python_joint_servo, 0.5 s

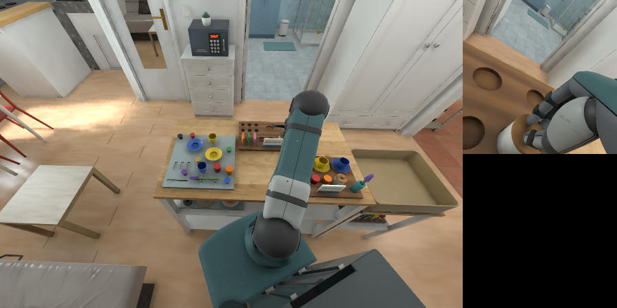R joints 44 56 87 -5 4, 557 -452 879, 8 -2 -100, 68 -73 7, 8, tips 15 36 124, 22 57 126, 4 59 125. Torso joints 700. Base. Head -24 53. Camera 8 143 1644, 55 -24 -80, -40 -91 0
arm.servo_j([0.764, 0.981, 1.526, -0.080, 0.074])
arm.gripper.move(0.008)
arm.move_thumb(0.015, 0.036, 0.124)
arm.move_index(0.022, 0.057, 0.126)
arm.move_middle(0.004, 0.059, 0.125)
torso.move(0.700)
base.move(0.000, 0.000, 0.000)
head.move(-0.416, 0.920)

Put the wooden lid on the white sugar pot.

arm.servo_j([0.764, 0.982, 1.526, -0.080, 0.074])
arm.gripper.move(0.010)
arm.move_thumb(0.014, 0.033, 0.125)
arm.move_index(0.021, 0.060, 0.126)
arm.move_middle(0.003, 0.061, 0.125)
